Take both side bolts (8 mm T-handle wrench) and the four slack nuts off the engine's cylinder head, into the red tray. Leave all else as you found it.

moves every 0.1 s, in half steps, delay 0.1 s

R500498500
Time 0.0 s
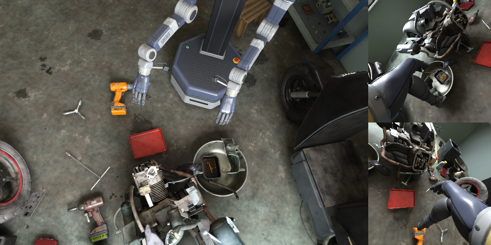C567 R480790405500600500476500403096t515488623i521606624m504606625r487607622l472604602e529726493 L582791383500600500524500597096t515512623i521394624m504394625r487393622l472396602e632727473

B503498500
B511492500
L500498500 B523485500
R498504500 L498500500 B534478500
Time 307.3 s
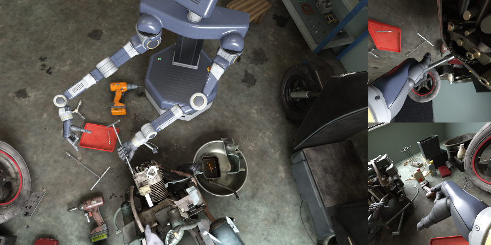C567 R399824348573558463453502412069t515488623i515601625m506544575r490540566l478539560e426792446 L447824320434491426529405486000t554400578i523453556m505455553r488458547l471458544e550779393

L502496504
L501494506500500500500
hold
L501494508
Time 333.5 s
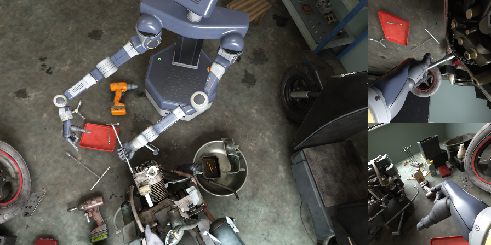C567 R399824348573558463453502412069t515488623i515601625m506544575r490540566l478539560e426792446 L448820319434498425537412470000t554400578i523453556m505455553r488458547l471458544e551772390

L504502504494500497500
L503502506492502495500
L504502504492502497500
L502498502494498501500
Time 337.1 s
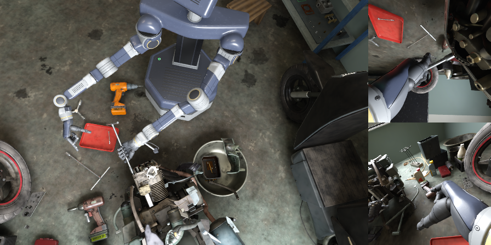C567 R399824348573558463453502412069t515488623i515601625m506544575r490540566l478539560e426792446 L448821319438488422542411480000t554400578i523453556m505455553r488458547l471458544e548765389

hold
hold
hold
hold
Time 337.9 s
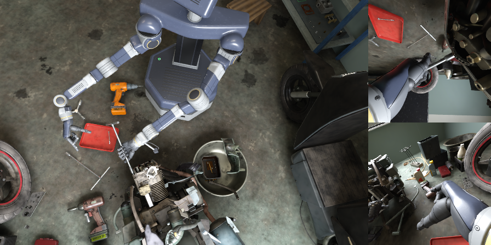C567 R399824348573558463453502412069t515488623i515601625m506544575r490540566l478539560e426792446 L448821319438488422542411480000t554400578i523453556m505455553r488458547l471458544e548765389

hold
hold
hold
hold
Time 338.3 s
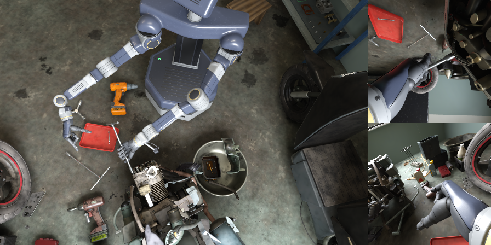C567 R399824348573558463453502412069t515488623i515601625m506544575r490540566l478539560e426792446 L448821319438488422542411480000t554400578i523453556m505455553r488458547l471458544e548765389

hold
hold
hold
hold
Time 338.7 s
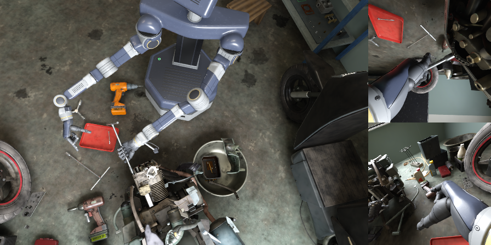C567 R399824348573558463453502412069t515488623i515601625m506544575r490540566l478539560e426792446 L448821319438488422542411480000t554400578i523453556m505455553r488458547l471458544e548765389

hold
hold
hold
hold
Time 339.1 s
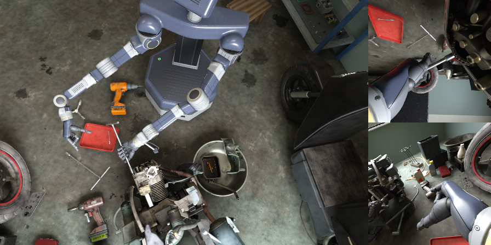C567 R399824348573558463453502412069t515488623i515601625m506544575r490540566l478539560e426792446 L448821319438488422542411480000t554400578i523453556m505455553r488458547l471458544e548765389

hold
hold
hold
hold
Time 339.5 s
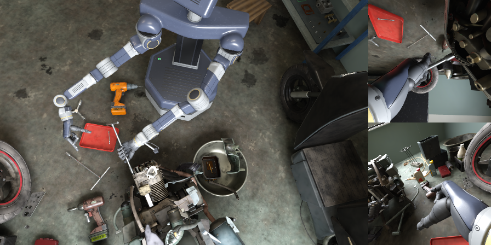C567 R399824348573558463453502412069t515488623i515601625m506544575r490540566l478539560e426792446 L448821319438488422542411480000t554400578i523453556m505455553r488458547l471458544e548765389

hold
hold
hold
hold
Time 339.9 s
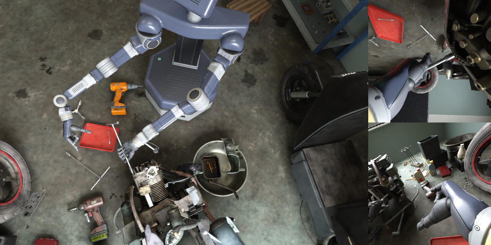C567 R399824348573558463453502412069t515488623i515601625m506544575r490540566l478539560e426792446 L448821319438488422542411480000t554400578i523453556m505455553r488458547l471458544e548765389

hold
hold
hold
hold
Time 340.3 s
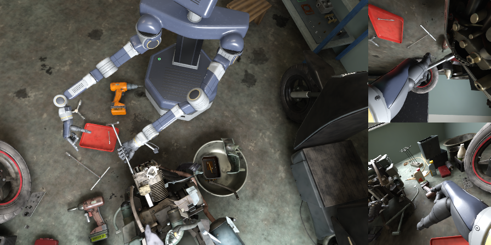C567 R399824348573558463453502412069t515488623i515601625m506544575r490540566l478539560e426792446 L448821319438488422542411480000t554400578i523453556m505455553r488458547l471458544e548765389

Rt505503501i500506498m500500501
Rt532521502i502513495m500499515r500499504l500500501
Rt555552490i506529485m498529545r499509534l500500514
Rt551578470i509533479m497582542r494550554l492522540
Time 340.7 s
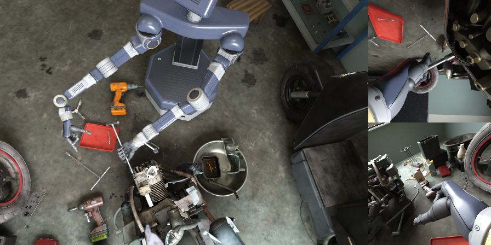C567 R399824348573558463453502412060t538501625i517609623m506542586r490539570l478539561e426792446 L448821319438488422542411480000t554400578i523453556m505455553r488458547l471458544e548765389

Rt515586455i509527479m499600511r493595530l483566536
Rt483565462m501572484r494592493l479575511
Rl489557484
Rt489510495i499500500m500506495r500515489l497518489
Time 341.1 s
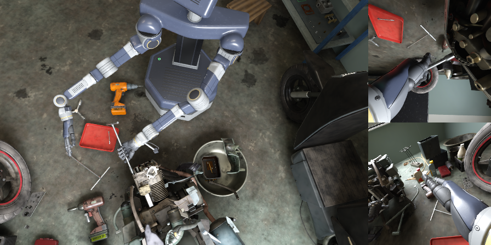C567 R399824348573558463453502412030t565597579i526639603m504645610r483636606l460608598e426792446 L448821319438488422542411480000t554400578i523453556m505455553r488458547l471458544e548765389

Rt497495505i494479516m499480512r500495505l500506495
Rt495480511i490447526m499433515r502453521l502482511
Rt484466511i493424518m501405482r505411501l511441509
Rt472458501i498435504m503426456r507414462l517424480
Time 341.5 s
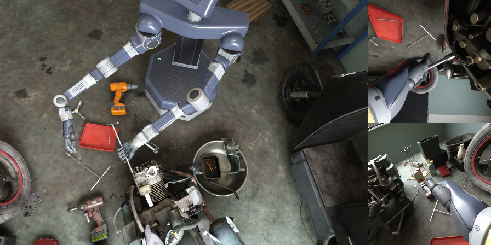C567 R399824348573558463453502412000t554589586i517600626m503597625r484609619l461606599e426792446 L448821319438488422542411480000t554400578i523453556m505455553r488458547l471458544e548765389

Rt473464494m502468459r505453447l513447461
Ri501486497l509483464
Rt491489498i500497499m500498493
Rt495497497i500497499m500500495l501500494
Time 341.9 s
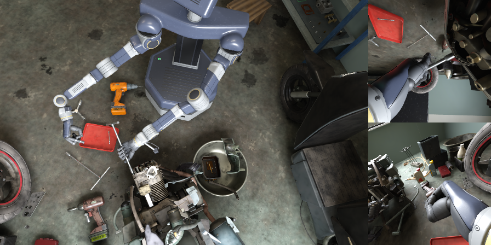C567 R399824348573558463453502412000t525547583i517551626m506543579r490541568l477539563e426792446 L448821319438488422542411480000t554400578i523453556m505455553r488458547l471458544e548765389

Rt497499499
R504494504498500500500t499499498
R512482515493502505500t499500499
R523468531487502511500
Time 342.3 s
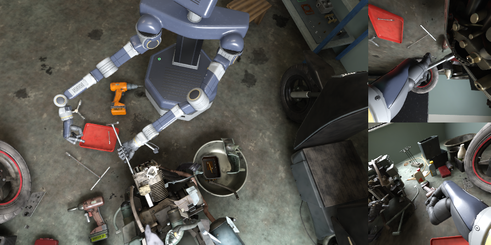C567 R399823348573558463453501412000t522544581i517547624m506544575r490541567l478539560e426793447 L448821319438488422542411480000t554400578i523453556m505455553r488458547l471458544e548765389

R533454546478504514500
R542442555474504517500
R548436562472504519500
R549434564470504519500
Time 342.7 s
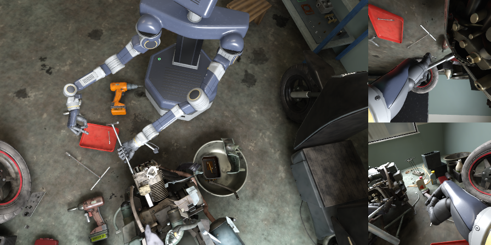C567 R406813358564559451451481415000t521544581i517547624m506544575r490541567l478539560e433805461 L448821319438488423542411480000t554400578i523453556m505455553r488458547l471458544e548765389

R552436560470506521500e567548550
R557438552470504521500
R562446541470504521500
R565454529470504521500
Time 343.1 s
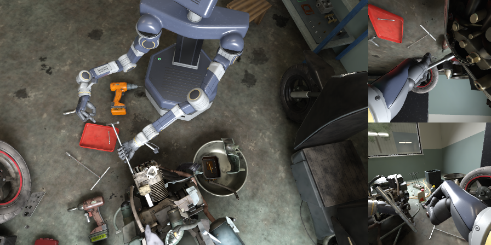C567 R417800370552555435452455424000t521544581i517547624m506544575r490541567l478539560e448816472 L448821319438488423542411480000t554400578i523453556m505455553r488458547l471458544e548766389

R570460518470504521500
R573464512470504519500
R562470507476504515500
R544478505483502512500
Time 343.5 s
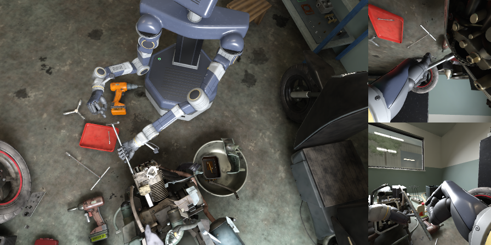C567 R432791373541546422458433439000t521544581i517547624m506544575r490541567l478539560e468823473 L448821319438488423542411480000t554400578i523453556m505455553r488458547l471458544e548766389

R524488503491500507500
R510496501
hold
hold
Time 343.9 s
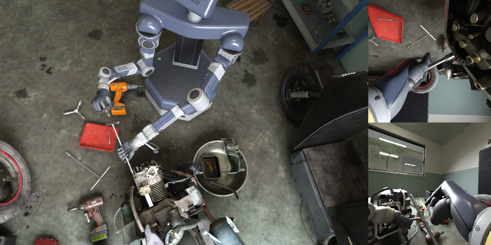C567 R436789373539544419461428443000t521544581i517547624m506544575r490541567l478539560e475825473 L448821319438488423542411480000t554400578i523453556m505455553r488458547l471458544e548766389

hold
hold
hold
R513512477
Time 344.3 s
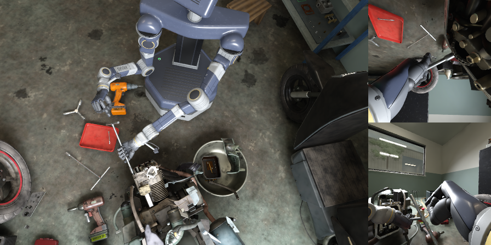C567 R436789373539544419461428443000t521544581i517547624m506544575r490541567l478539560e475825473 L448821319438488423542411480000t554400578i523453556m505455553r488458547l471458544e548766389

R523524454
R528526449
R527522457
R538520484
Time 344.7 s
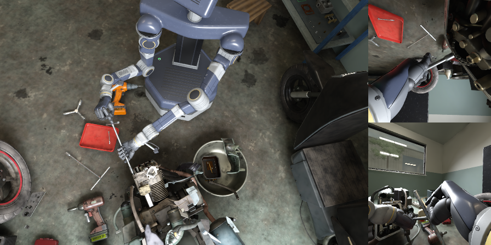C567 R440794364539544419461428442000t521544581i517547624m506544575r490541567l478539560e475825472 L448821319438488423542411480000t554400578i523453556m505455553r488458547l471458544e548766389

R551524516
R550544542
R538570553 L500488498
R505586543i501495499
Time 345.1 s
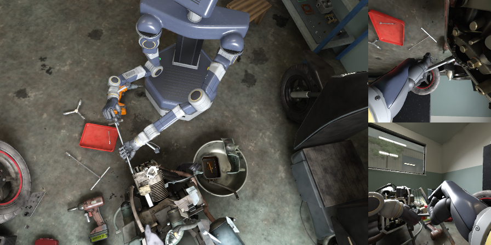C567 R448802368538543418459428443000t521544581i516558627m506544575r490541567l478539560e489825472 L450823321435488425539410480000t554400578i522453556m505455553r488458547l471458544e550766389

R469590523
R447568502i503482496
R441538487500498502500i503480495
R454512483i503482495
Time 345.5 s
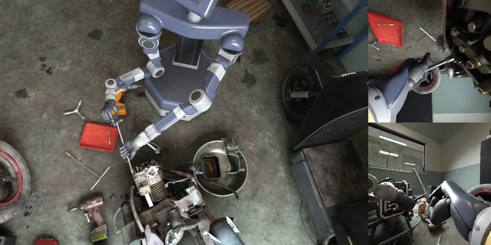C567 R439817371539543419460428443000t521544581i516559627m506544575r490541567l478539560e491825472 L450822321435485426541410482000t554400578i522453556m505455553r488458547l471458544e551766388

R468500484i502486496
R483496492i502488496
Ri502489496
Ri501492497
